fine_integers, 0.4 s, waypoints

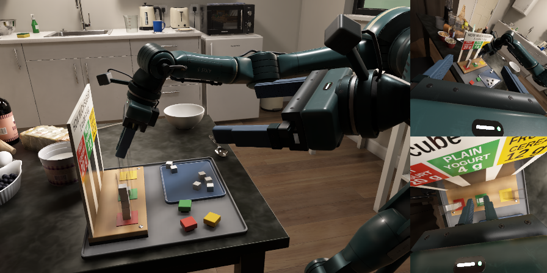R 695 -150 146, 43 4 -90, 10 -99 0, 23. L 481 116 316, 74 -63 -22, -60 -78 20, 110. Base. Camera 572 501 454, -9 -91 -40, -99 10 -2
69501,-15020,14558,-30380,-1603,-6924,2343,48092,11603,31624,20381,-5192,15049,11000,0,0,0

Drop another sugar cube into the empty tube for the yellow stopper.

68396,-15319,15159,-30379,-1604,-6923,2343,48090,11601,31627,20380,-5192,15048,11000,-2,2,0
